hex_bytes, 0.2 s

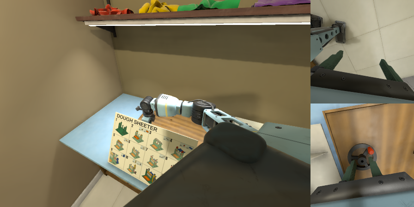R -46 577 504, 1 100 0, 31 0 95, 37. L -259 1030 -282, 1 100 -1, -83 0 -55, 110. Base. Camera 1447, 0 59 81, 100 0 0

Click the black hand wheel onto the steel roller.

8017FE882800800800A92800800800800800800000800800800
